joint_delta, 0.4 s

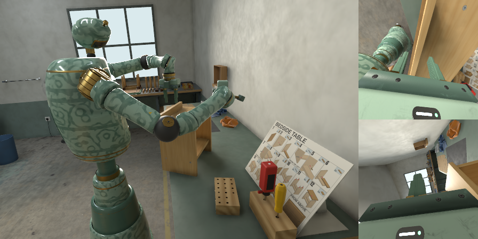R joints 51 39 -35 79 136 -51 -139, 621 -169 1242, 50 87 -4, -5 -2 -100, 0. L joints 101 15 -92 99 133 -108 -16, 403 10 1179, 0 -1 -100, 72 -70 1, 50. Torso joints 459. Base. Camera 73 -1051 1443, 31 89 -32, 93 -35 -7

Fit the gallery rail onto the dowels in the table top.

R422702447722466588682500 L499500500500499500500500 B500500500
